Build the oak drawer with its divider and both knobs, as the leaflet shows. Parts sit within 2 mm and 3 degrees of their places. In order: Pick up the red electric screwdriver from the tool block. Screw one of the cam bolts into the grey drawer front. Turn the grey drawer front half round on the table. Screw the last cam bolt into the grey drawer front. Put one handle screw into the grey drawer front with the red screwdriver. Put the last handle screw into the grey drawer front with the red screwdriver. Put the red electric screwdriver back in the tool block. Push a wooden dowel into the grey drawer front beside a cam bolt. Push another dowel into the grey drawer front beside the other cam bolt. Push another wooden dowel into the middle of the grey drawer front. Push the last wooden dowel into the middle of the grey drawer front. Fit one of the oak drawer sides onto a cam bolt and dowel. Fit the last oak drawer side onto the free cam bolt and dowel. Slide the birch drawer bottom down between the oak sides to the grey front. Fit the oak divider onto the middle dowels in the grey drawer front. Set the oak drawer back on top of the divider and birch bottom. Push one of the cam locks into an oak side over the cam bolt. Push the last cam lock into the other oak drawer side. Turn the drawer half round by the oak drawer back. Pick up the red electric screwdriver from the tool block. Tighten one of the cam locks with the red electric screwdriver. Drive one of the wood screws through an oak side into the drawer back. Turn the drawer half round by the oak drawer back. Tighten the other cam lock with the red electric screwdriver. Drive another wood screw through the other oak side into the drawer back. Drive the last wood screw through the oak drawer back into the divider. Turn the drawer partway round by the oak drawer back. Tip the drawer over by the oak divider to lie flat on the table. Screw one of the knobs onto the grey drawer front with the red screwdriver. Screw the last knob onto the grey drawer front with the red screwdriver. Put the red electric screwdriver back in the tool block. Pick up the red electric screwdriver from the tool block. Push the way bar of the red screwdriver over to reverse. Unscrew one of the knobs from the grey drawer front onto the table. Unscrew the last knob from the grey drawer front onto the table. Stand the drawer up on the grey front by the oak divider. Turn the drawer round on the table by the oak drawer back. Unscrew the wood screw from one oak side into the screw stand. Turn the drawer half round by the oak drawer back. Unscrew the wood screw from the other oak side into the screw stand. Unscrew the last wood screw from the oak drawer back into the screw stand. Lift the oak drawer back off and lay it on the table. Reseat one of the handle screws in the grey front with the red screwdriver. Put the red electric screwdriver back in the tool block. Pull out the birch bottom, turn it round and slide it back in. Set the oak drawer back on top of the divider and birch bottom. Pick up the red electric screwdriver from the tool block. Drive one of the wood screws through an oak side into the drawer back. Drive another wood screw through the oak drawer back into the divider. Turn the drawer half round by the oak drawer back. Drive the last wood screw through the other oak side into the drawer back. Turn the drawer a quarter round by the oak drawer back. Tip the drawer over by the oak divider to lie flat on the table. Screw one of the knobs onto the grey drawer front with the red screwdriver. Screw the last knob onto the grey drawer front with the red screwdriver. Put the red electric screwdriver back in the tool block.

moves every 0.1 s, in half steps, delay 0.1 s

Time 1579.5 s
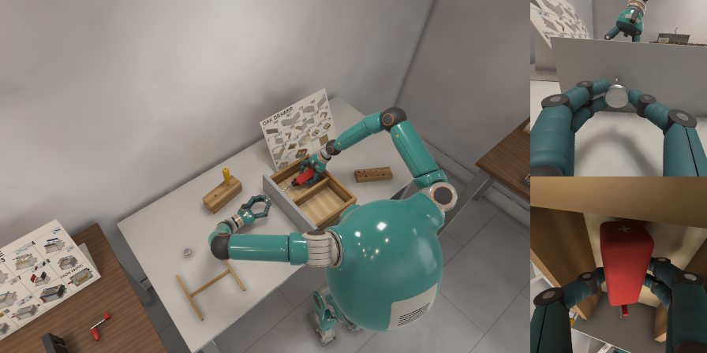C554 R541834498451587500558533426034t500479642i512531648m488531648e615727481 L493835460579502562562500421020t500519644i512481646m488481646e457776377

hold
hold
L505500505
L512498511
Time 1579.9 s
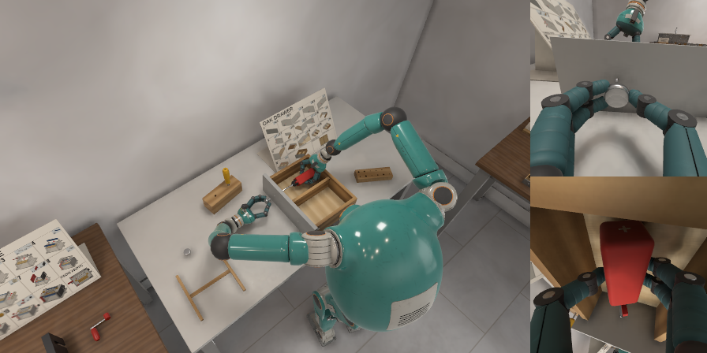C554 R541834498451587500558533426034t500479642i512531648m488531648e615727481 L493835460579502562562500421020t500519644i512481646m488481646e457776377

L513498513500500502500
L511498513
hold
hold
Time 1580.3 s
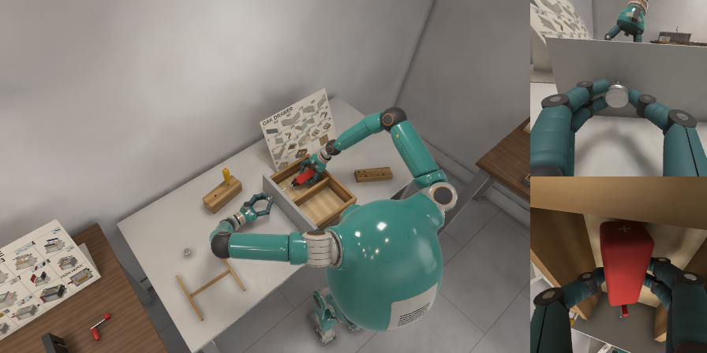C554 R541834498451587500558533426034t500479642i512531648m488531648e615727481 L496834463579503562562500421020t500519644i512481646m488481646e457776378

hold
hold
L506500501
L509500504
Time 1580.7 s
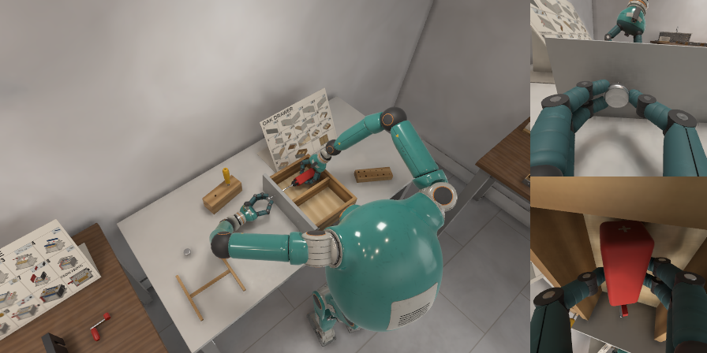C554 R541834498451587500558533426034t500479642i512531648m488531648e615727481 L496834463579503562562500421020t500519644i512481646m488481646e457776378

hold
hold
hold
L500498502
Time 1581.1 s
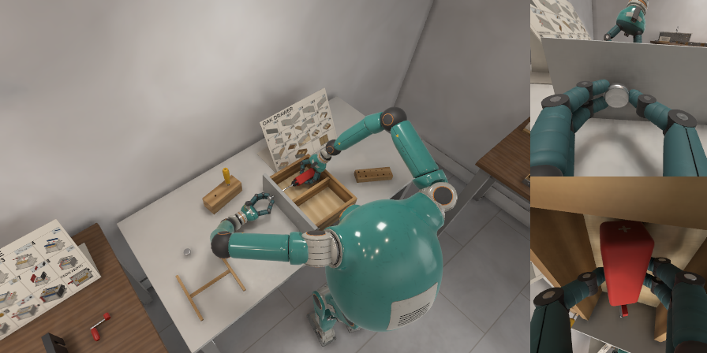C554 R541834498451587500558533426034t500479642i512531648m488531648e615727481 L497834464579503562562500421020t500519644i512481646m488481646e457776378

hold
hold
hold
L502500500
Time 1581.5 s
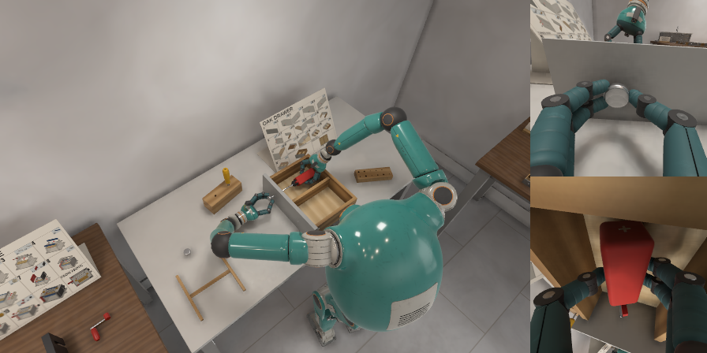C554 R541834498451587500558533426034t500479642i512531648m488531648e615727481 L497834464579503562562500421020t500519644i512481646m488481646e457776378

L503500503
L505500503
L507500504
L507500504
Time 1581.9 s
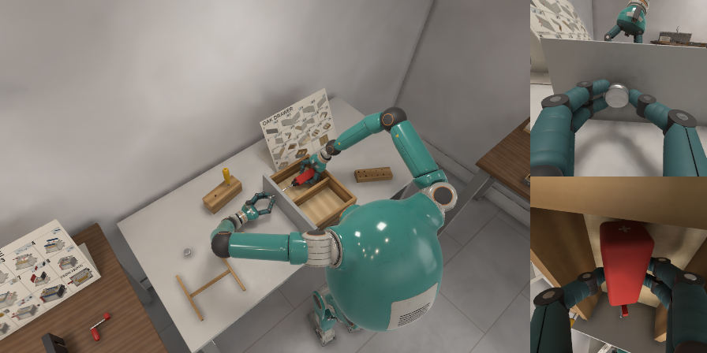C554 R541834498451587500558533426034t500479642i512531648m488531648e615727481 L498834465579503562562500421020t500519644i512481646m488481646e457776379

L505500505
hold
R500498500 L500500500
hold
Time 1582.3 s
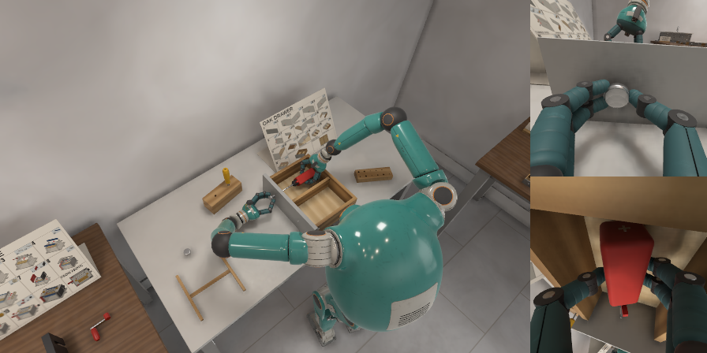C554 R541834498451587500558533426034t500479642i512531648m488531648e615727482 L498834465579503562562500421020t500519644i512482646m488481646e457777379

hold
hold
hold
L500498500
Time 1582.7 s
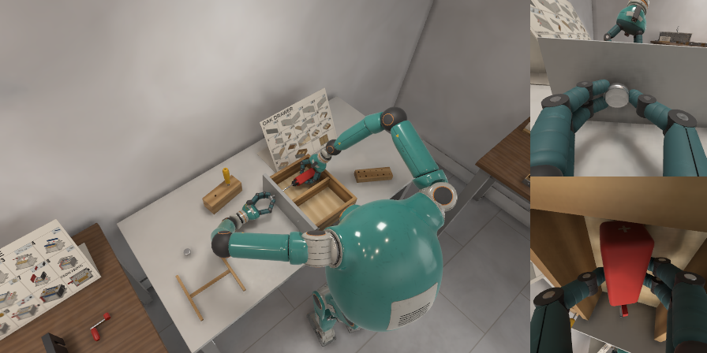C554 R541834498451587500558533426034t500479642i512531648m488531648e615727482 L498835465579503562562500421020t500519644i512482646m488481646e457777379

hold
hold
L501500502
L503500503
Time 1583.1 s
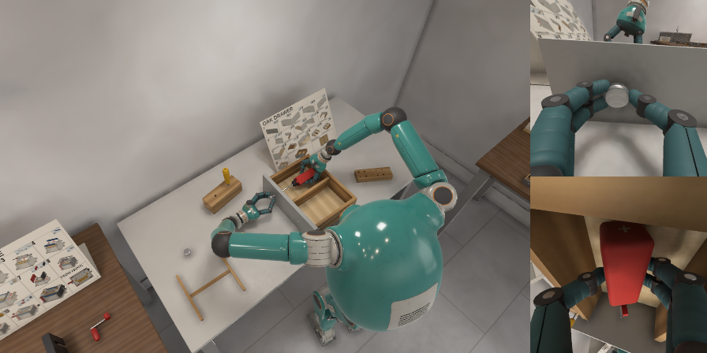C554 R541834498451587500558533426034t500479642i512531648m488531648e615727482 L498834465579503562562500421020t500519644i512482646m488481646e457777379

L505500503
hold
hold
R499498498
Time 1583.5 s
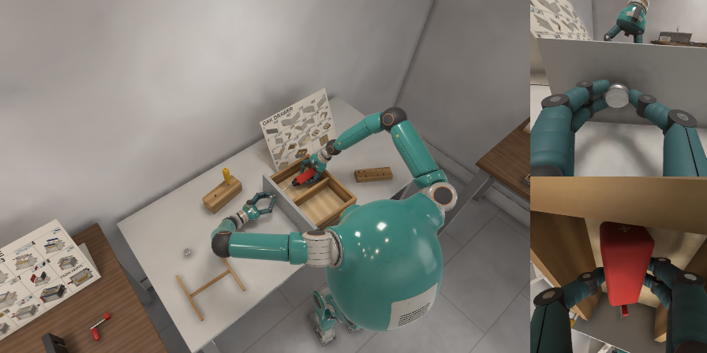C554 R541834498451587500558533426034t500479642i512531648m488531648e615727482 L499834465579503562562500421020t500519644i512482646m488481646e457777379

R497498497
R495498495
R493498494
hold
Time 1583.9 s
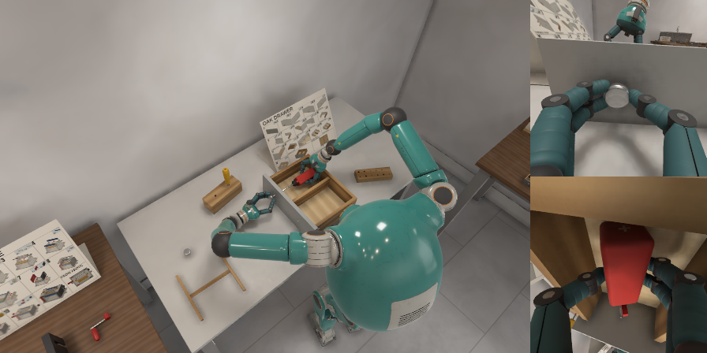C554 R541834498451587500558533426034t500479642i512531648m488531648e615727482 L499834465579503562562500421020t500519644i512482646m488481646e457777379

R493496494
R493496494
R493498494
R493498494
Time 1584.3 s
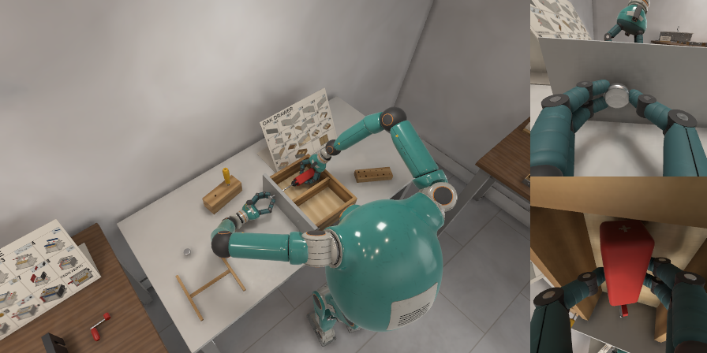C554 R541834498451587500558533426034t500479642i512531648m488531648e615727481 L498834465579503562562500421020t500519644i512482646m488481646e457777379

R494498492
hold
hold
hold
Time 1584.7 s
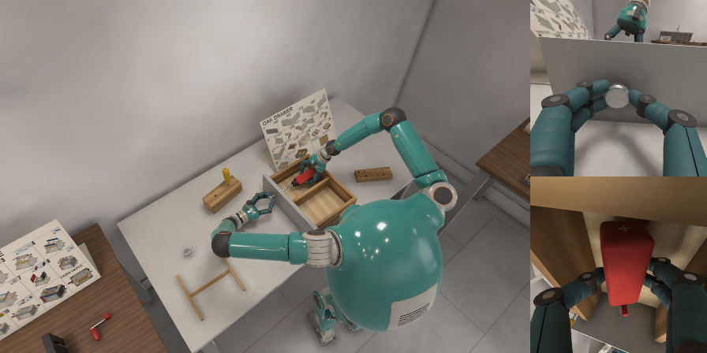C554 R541834498451587500558533425034t500479642i512531648m488531648e614727481 L498835465579504562562500421020t500519644i512482646m488481646e457777379

hold
R491496494
hold
R492498492
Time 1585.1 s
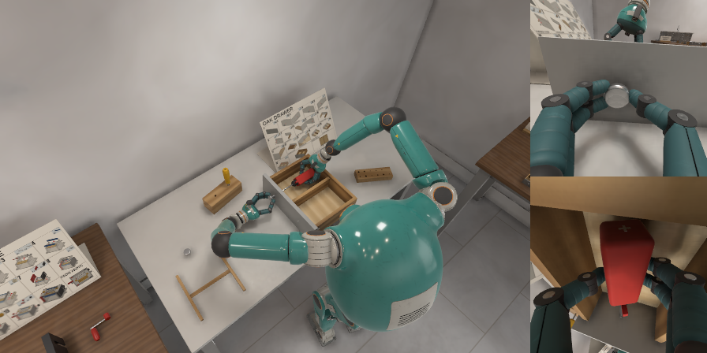C554 R540834498451587500558533425034t500479642i512531648m488531648e614727481 L498835465579504562562500421020t500519644i512482646m488481645e457777379

hold
hold
hold
hold
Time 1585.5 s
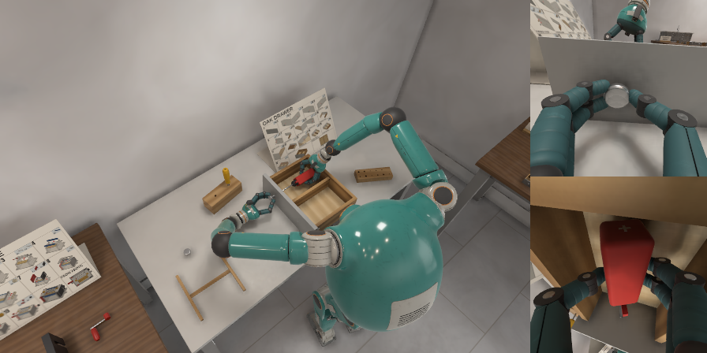C554 R541834498451587500558533426034t500479642i512531648m488531648e614727481 L498835465579504562562500421020t500519644i512482646m488481646e457777379

hold
hold
R490496491
hold
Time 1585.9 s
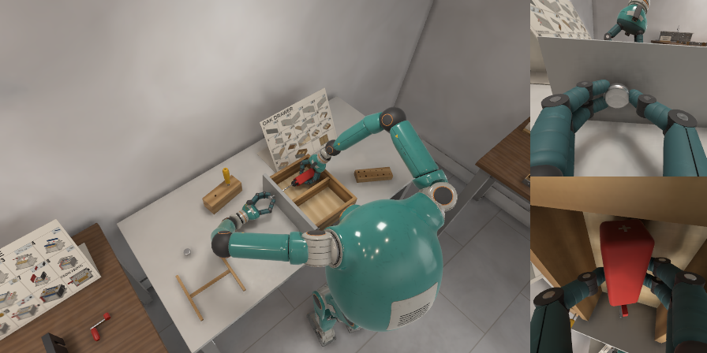C554 R541834498451587500558533425034t500479642i512531648m488531648e614727481 L498835465579504562562500421020t500519644i512482646m488481646e457777379

R492496492
hold
hold
R492498492
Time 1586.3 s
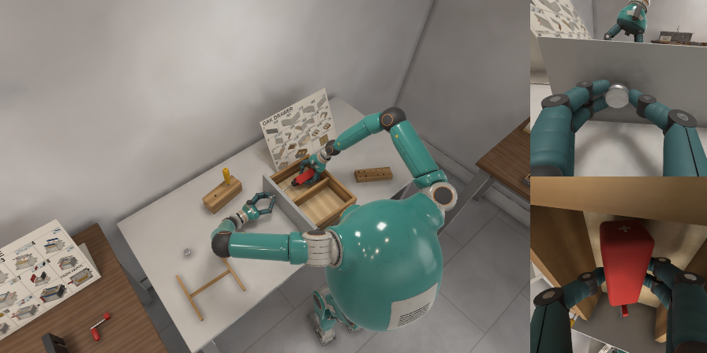C554 R540834498451587500558533426034t500479642i512531648m488531648e614727481 L498835465579504562562500421020t500519644i512482646m488481646e457777379

hold
hold
hold
hold
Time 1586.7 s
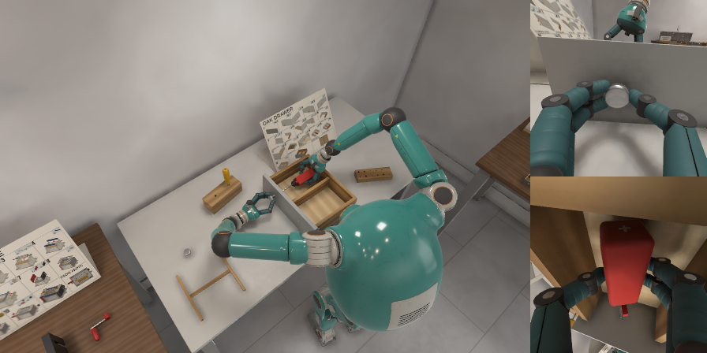C554 R540834498451587500558533426034t500479642i512531648m488531648e614727481 L498835465579504562562500421020t500519644i512482646m488481646e457777379

hold
hold
hold
hold
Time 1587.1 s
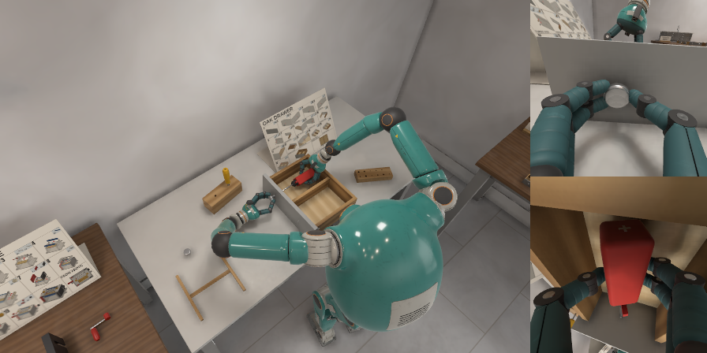C554 R540834498451587500558533426034t500479642i512531648m488531648e614727481 L498835465579504562562500421020t500519644i512482646m488481646e457777379

R490496491
hold
R492498492
hold
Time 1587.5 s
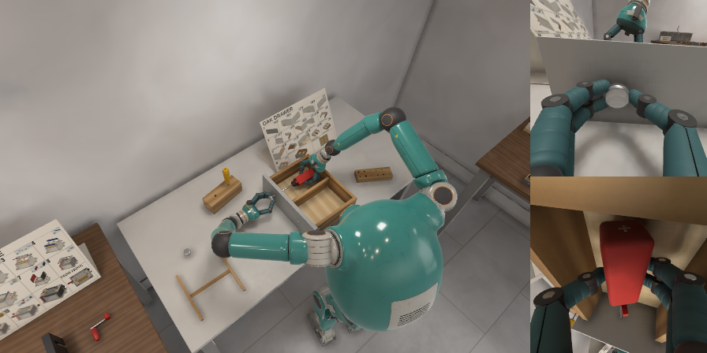C554 R540834498451587500558533426034t500479642i512531648m488531648e614727481 L498835465579504562562500421020t500519644i512482646m488481645e457777379

hold
R492496492
hold
hold
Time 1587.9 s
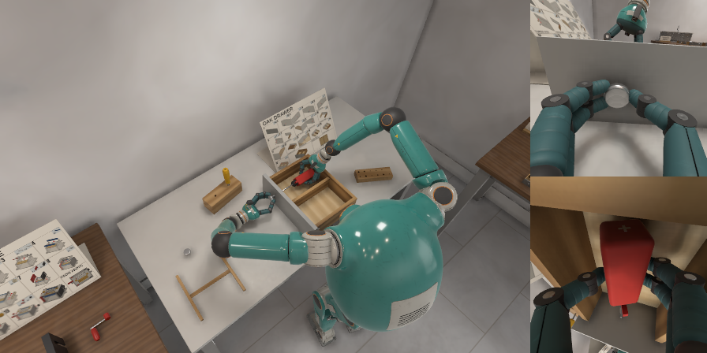C554 R540834498451587500558533426034t500479642i512531648m488531648e614727481 L498835465579504562562500421020t500519644i512482646m488481645e457777379

hold
R490498491
R488498489
R485498486
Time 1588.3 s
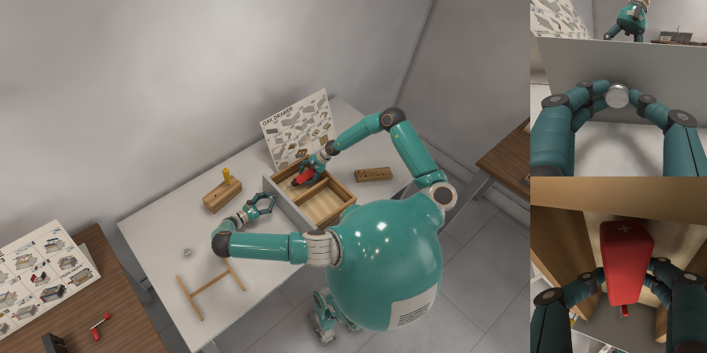C554 R540834498451587500558533426034t500479642i512531648m488531648e614727481 L498835465579504562562500421020t500519644i512482646m488481645e457777379

hold
R486496489
R486496489
R485496486
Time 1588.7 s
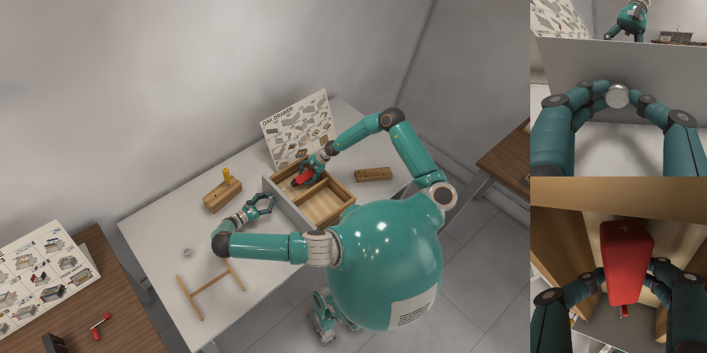C554 R540834497451587500558533425034t500479642i512531648m488531648e613727481 L498835465578504562562500421020t500519644i512482646m488481645e457777379

R485496486
R485496486t500536480i500459482m500459482
R485498486
hold
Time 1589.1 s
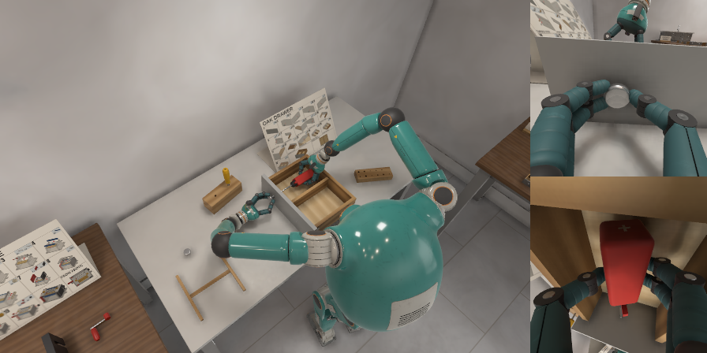C554 R539834497452587501558533425034t500479642i512530648m488531648e613727480 L498835465578504562562500422020t500519644i512482645m488481645e457777379

R485496486
R485496486
R485496486
hold
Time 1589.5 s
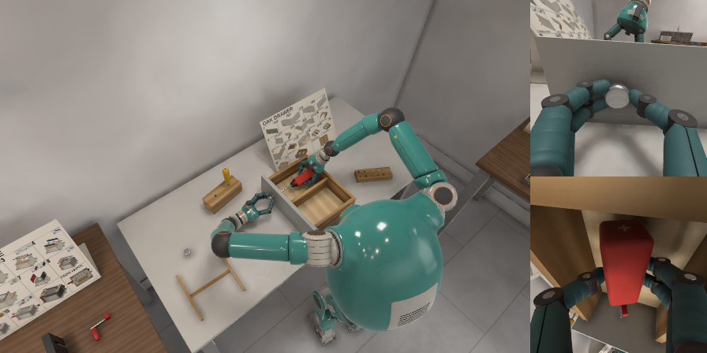C554 R539834497452587501558533425034t500479642i512530648m488530648e612727480 L498835465578504562562500422020t500519644i512482645m488481645e457777379

hold
R485498486
hold
R483496486
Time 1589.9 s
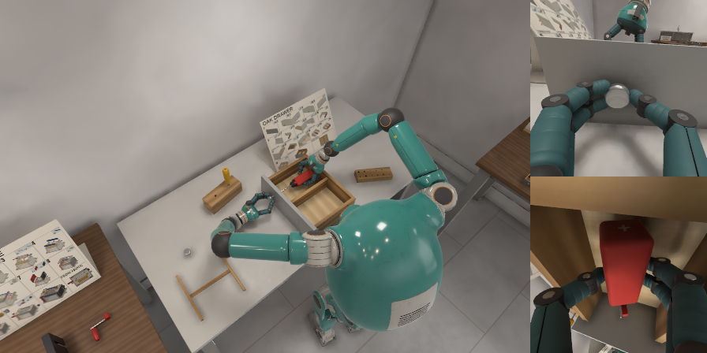C554 R539834497452587501558533425034t500479642i512530648m488530648e612727480 L498835465578504562562500422020t500519644i512482645m488482645e457776379

hold
hold
hold
hold
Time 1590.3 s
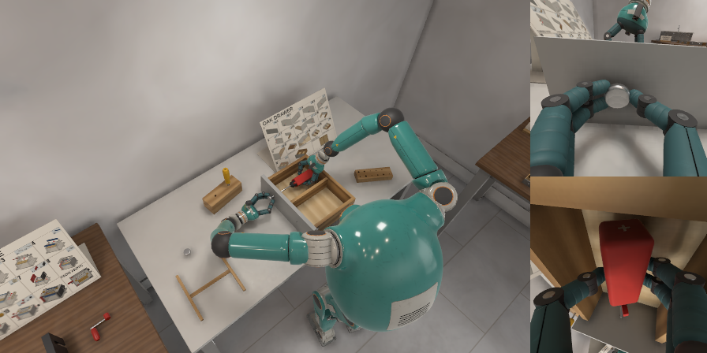C554 R538834497451587501558533426034t500479642i512530648m488531648e612726480 L497835465578504562562500422020t500519644i512482645m488482645e457776379

hold
R490498489
R496498493
R506498501
R515498508
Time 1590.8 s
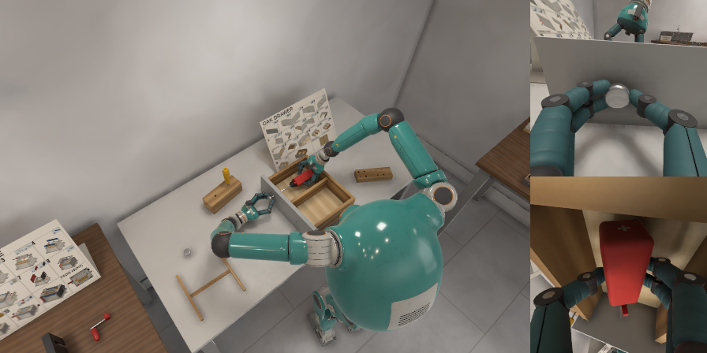C554 R538834497451587501558534426034t500479642i512530648m488531648e612727480 L497835465578504562562500422020t500519644i512482645m488482645e457776379

R518500510
R514500509
R509498506t500538478
hold
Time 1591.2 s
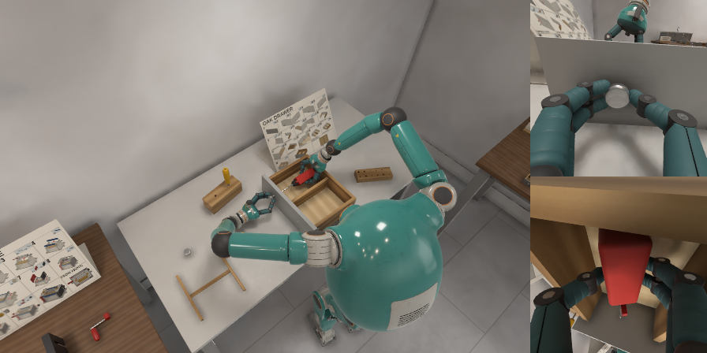C554 R541834498451587500558533426035t500478642i512530648m488530648e615727482 L498835465579503562562500421020t500519644i512482645m488481645e457777379

hold
hold
L500500500500500500500
hold
Lt500466482i500528487
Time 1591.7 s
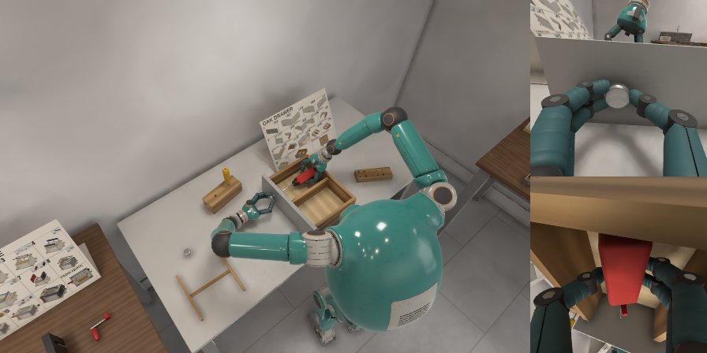C554 R542834499451587500558533426034t500478642i512530648m488530648e616727482 L498835465579503562562500421020t500519645i512482645m488482645e457777379

hold
Lt500479491i500518493m500518493
Lt500496499i500503499m500503499
Lt500501500i500499500m500499500
Lt500502500i500498500m500498500
Lt500503500i500497500m500497500
Lt500506500i500494500m500494500
Lt500512500i500487500m500487500
Lt500510500i500489500m500490500
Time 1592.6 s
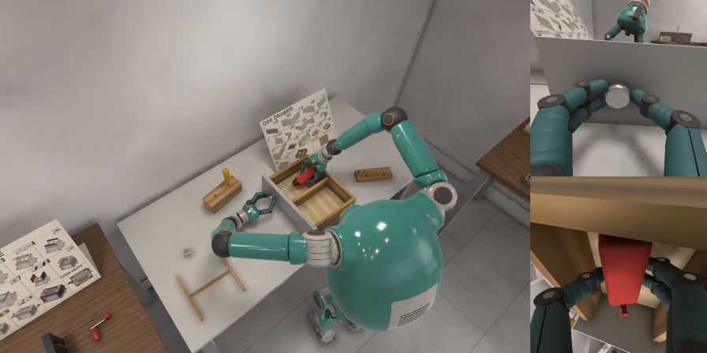C554 R542834499451587500558533426034t500478642i512530648m488530648e616727482 L498835465579503562562500421030t500524645i512478646m488477646e457777379

Li500493500
Lm500498500
hold
Lm500500501
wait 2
L494498492
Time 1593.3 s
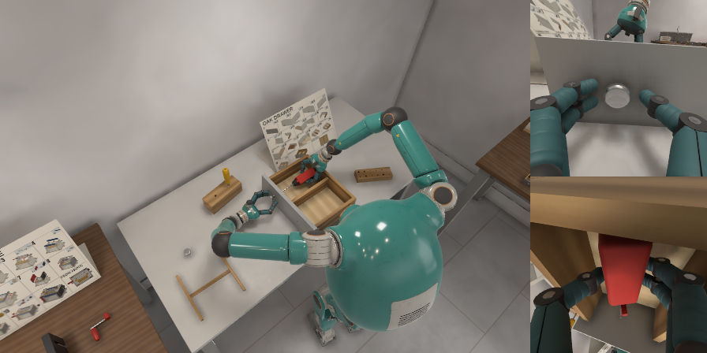C554 R542834499451587500558533426034t500478642i512530648m488530648e616727482 L498835465579503562562500421050t500534645i512467646m488467647e457777379

L483498484
L464498471500502502500t500494499i500505500m500505499
L444500460498506508500t500498501i500502501m500502500
L426500450497512522500t500491498i500507499m500508498
